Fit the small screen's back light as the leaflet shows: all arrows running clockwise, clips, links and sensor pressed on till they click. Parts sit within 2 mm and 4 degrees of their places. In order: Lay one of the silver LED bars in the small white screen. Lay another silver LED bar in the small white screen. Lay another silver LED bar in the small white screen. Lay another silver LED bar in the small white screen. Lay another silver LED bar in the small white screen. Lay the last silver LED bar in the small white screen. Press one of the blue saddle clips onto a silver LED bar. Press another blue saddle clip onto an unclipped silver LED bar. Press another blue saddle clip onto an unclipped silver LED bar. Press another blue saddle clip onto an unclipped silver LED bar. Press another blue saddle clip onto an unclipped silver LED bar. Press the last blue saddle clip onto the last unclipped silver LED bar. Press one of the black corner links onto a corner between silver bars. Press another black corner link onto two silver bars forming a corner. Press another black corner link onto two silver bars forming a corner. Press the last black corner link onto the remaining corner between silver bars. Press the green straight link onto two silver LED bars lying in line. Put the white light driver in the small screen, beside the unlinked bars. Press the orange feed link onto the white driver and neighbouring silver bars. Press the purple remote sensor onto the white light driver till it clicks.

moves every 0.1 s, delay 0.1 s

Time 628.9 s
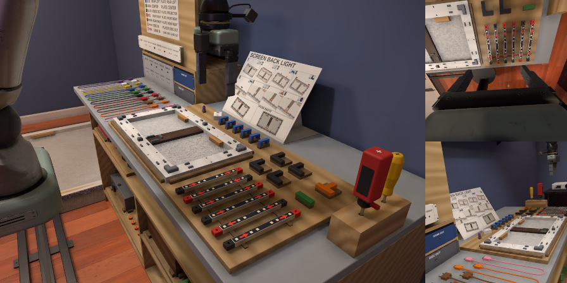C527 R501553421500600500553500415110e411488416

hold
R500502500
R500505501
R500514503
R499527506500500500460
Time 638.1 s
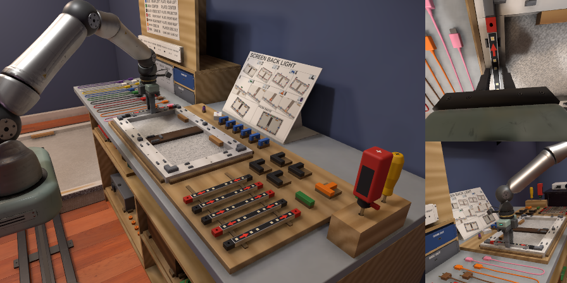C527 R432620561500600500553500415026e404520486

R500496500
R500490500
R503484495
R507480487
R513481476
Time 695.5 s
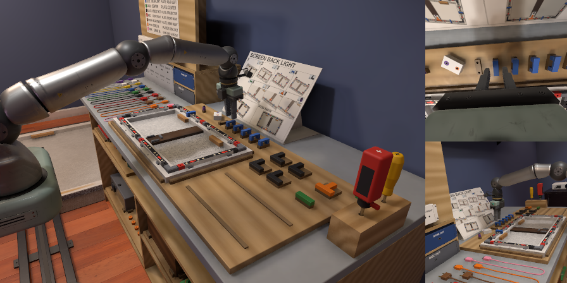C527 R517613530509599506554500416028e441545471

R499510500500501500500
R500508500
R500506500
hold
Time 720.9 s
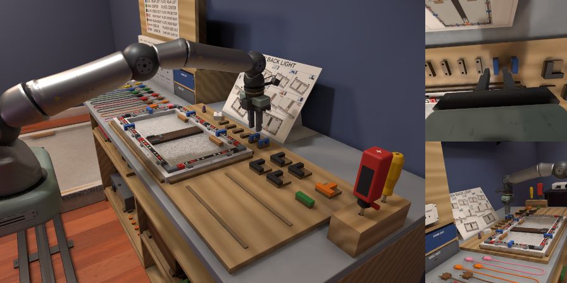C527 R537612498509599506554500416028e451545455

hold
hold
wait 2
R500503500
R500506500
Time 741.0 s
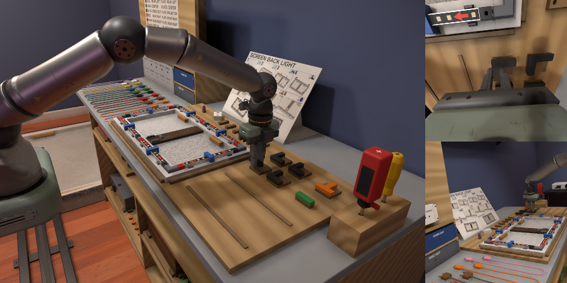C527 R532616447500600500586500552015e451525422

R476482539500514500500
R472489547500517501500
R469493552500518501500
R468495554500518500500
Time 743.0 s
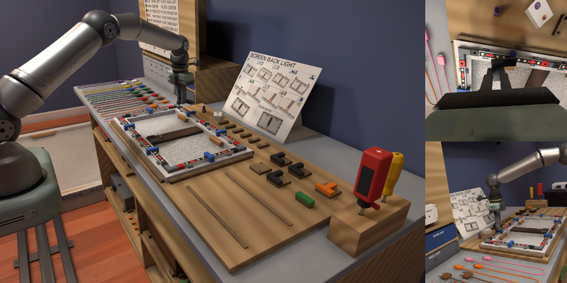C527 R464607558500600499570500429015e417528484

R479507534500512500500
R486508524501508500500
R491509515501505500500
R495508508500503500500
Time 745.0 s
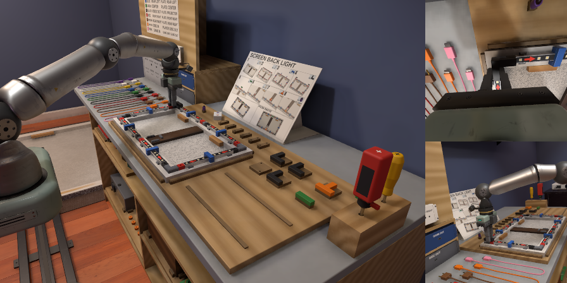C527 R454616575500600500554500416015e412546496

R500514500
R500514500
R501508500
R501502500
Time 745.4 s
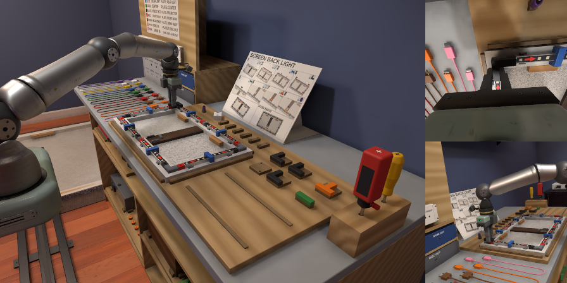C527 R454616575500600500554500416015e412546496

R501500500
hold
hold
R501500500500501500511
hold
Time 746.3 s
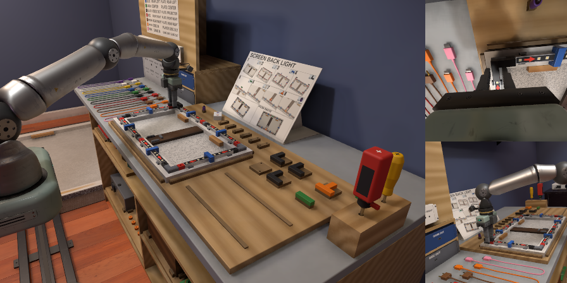C527 R454616575500600500553500415026e412546496

R501488498
R504490496
R510492488
R520493478501500499500
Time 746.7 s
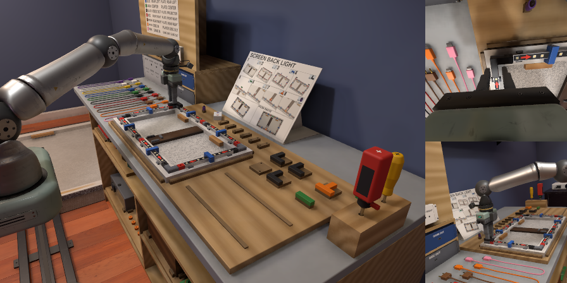C527 R455612574500600500553500415026e412544495

R529494467
R537494458501500499500
R541494453501499498504
R542494451
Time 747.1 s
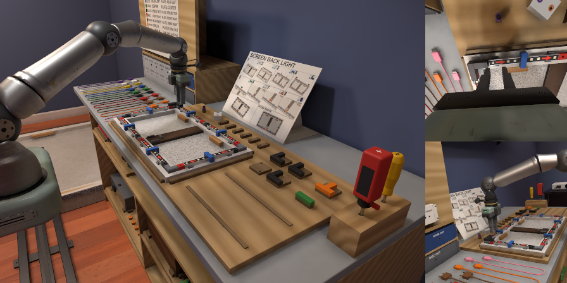C527 R467610561501600501553501415026e417532486

R542495452500500498500
R543496452
R543496451501500499500
R543498451501500498500
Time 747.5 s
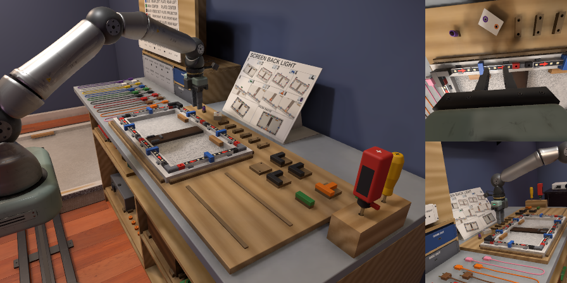C527 R486607539504600502553500415030e424523474

R542498452501500498500
R542499452
R544501451501500499500
R543502451501500498500
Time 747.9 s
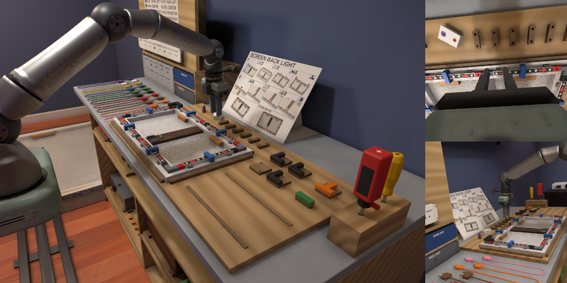C527 R505606518506600504554500416030e433521463

R542502452501500498500
R542502452501500498500
R543503452
R542505452500500498500
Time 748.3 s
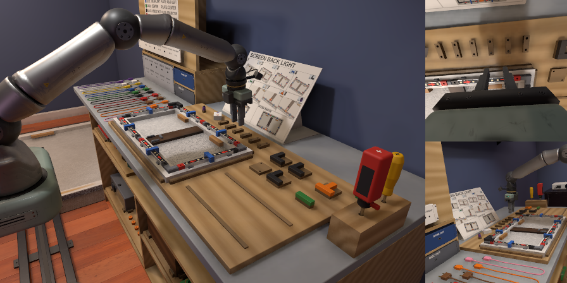C527 R524607497508600506554500416030e442525453

R542506453501500498500
R541505454501500498500
R537508459
R529510467501500498500
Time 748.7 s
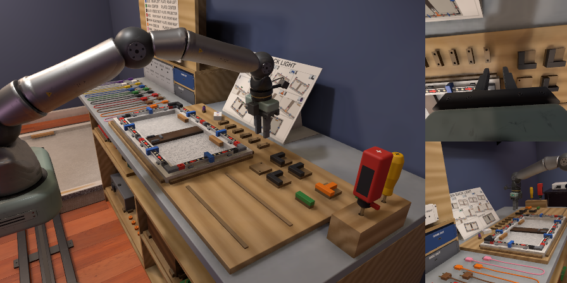C527 R543609476510599507554500416030e452536443

R520511477
R512511486
R506509494
R502505498
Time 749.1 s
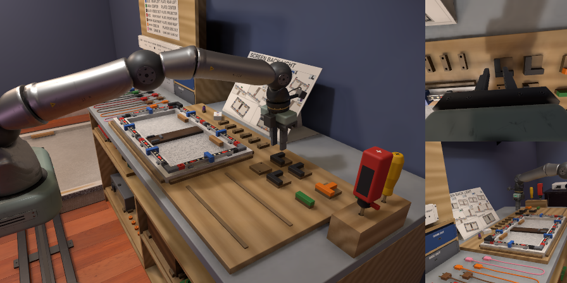C527 R552614465512599508554500416030e458547438

hold
R500501501
hold
hold
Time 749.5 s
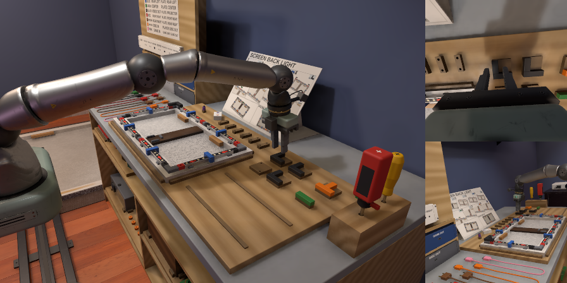C527 R553615464512599508554500416030e458548437

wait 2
R500503500
R500506500
R500510501
R499511501
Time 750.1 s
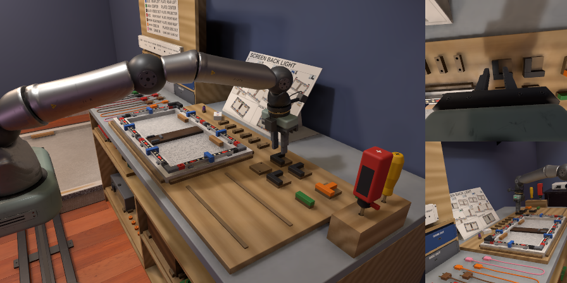C527 R553617465512599508554500416030e458549437

R499510501
R500507501
R500505500
R500503500
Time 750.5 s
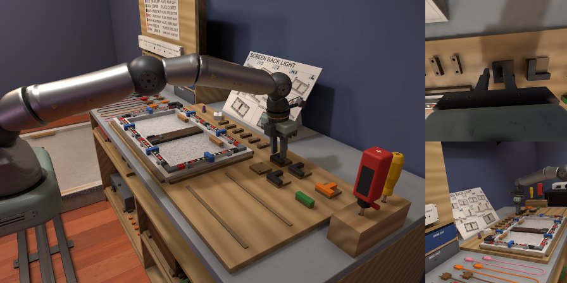C527 R552621465512599508554500416030e459550438

hold
R500500500500500500470
hold
hold
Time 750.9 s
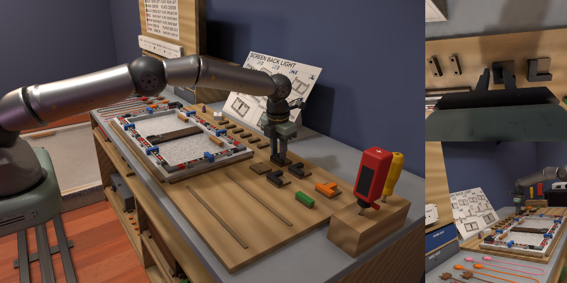C527 R552622465512599508554500416015e459550438

hold
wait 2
R500494500
R499487501
R493476504
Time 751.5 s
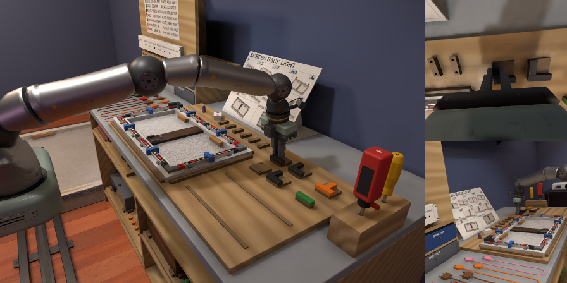C527 R552621465512599508554500416015e459550438

R485469509
R472472516
R460482522
R451489527
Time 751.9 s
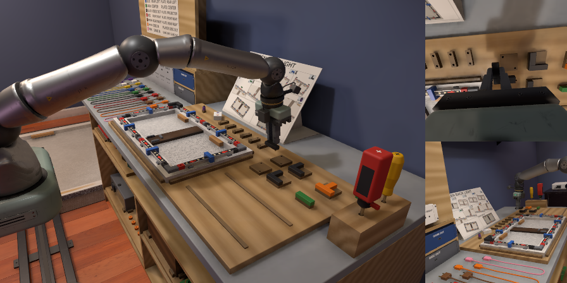C527 R546610469512599508554500416015e453535439

R447493530
R445495531
R444495531
R445496531
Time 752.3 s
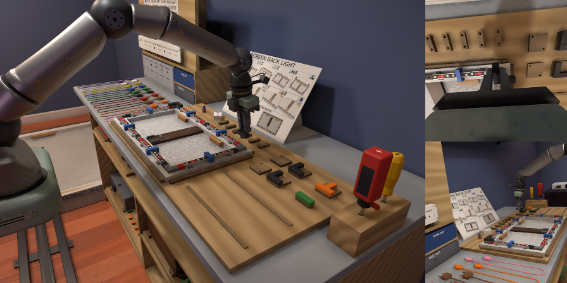C527 R523606482512599508554500416015e438514444

R445497531
R445498531
R445498531
R445499531
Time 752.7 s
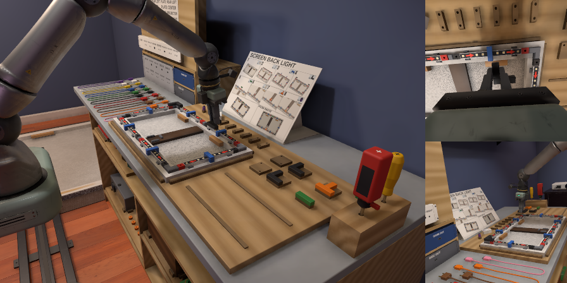C527 R498604495512599508554500416015e424503449

R445499531
R446500530
R446501531
R445501531
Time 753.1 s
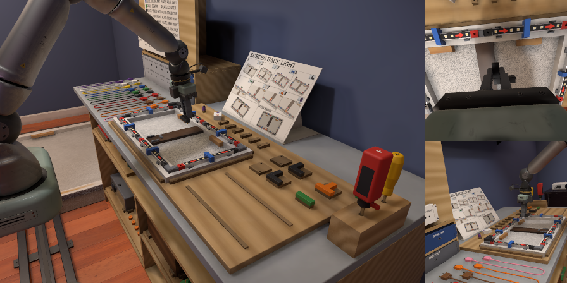C527 R474604508512599508554500416015e411496453

R445502531
R445503531
R445503531
R445504531
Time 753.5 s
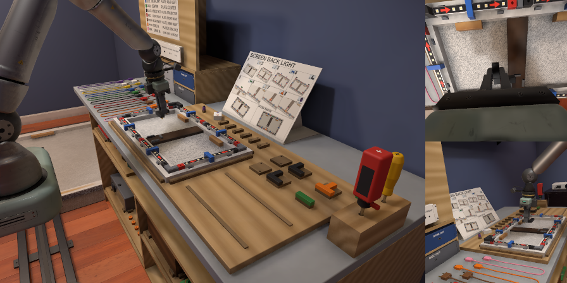C527 R449605522512599508554500416015e399494458

R445505530
R447505529
R450505528
R457506525
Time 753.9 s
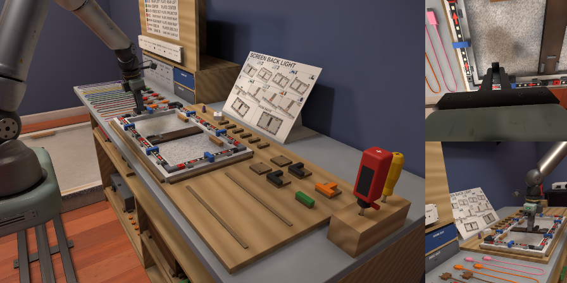C527 R425607535512599507554500416015e389494464

R465506521
R475507514
R483509509
R492508505
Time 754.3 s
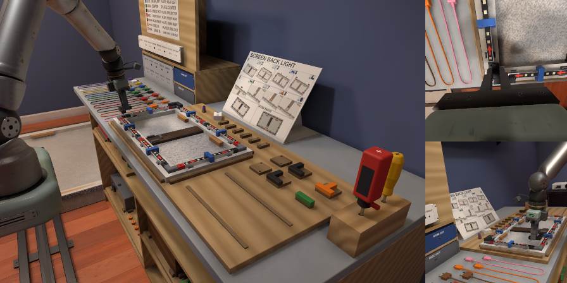C527 R409610544512599507554500416015e383497470

R497507502
R499504500
R500502500
hold
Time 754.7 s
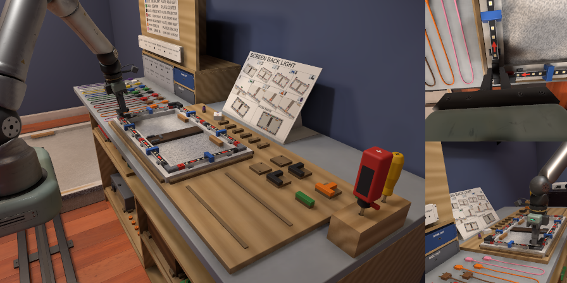C527 R407613545512599508554500416015e383498472

hold
R500500500
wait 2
R500501500
R500502500
R500504500
R500505500
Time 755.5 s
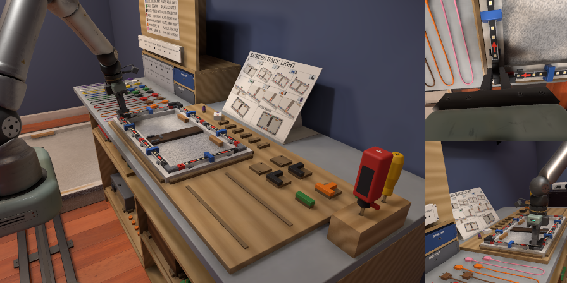C527 R407613545512599508554500416015e383499473

R500506500
R500507500
R500508500
R500510500
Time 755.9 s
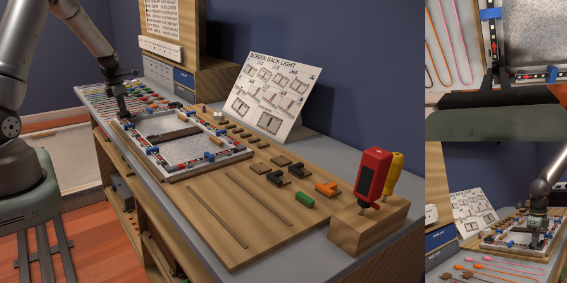C527 R407616545512599508554500416015e383499474

R500511500
R500511500
R500506500
R500501500
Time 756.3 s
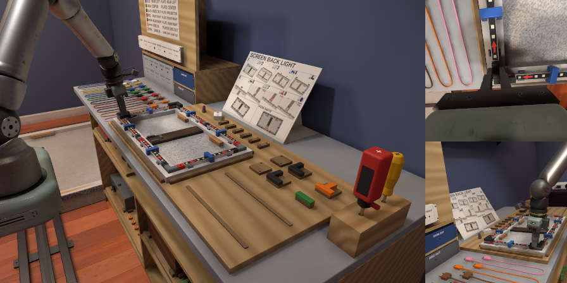C527 R407616545512599508554500416015e383500474

R500500500
hold
hold
R500500500500500500511
hold
